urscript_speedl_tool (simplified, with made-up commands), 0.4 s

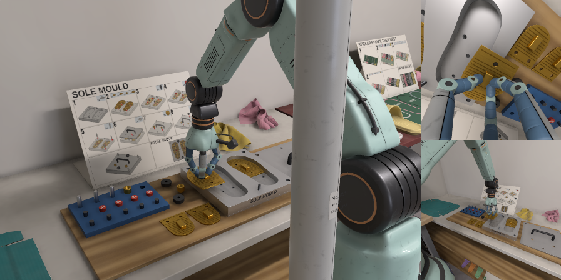R -8 580 968, -1 100 0, -82 -1 -57, 8, tips 0 -24 145, 6 2 145, -5 2 146. Base. Camera 657, 1 44 90, 100 -3 0

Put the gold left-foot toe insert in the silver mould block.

speedl(in_tool([-0.052, -0.117, 0.026, 0.00, 0.00, 0.00]), a=5)
rq_move(225)
set_thumb([0.000, 0.000, 0.000])
set_index([0.000, 0.000, 0.000])
set_middle([0.000, 0.000, 0.000])
set_base([0.000, 0.000, 0.000])
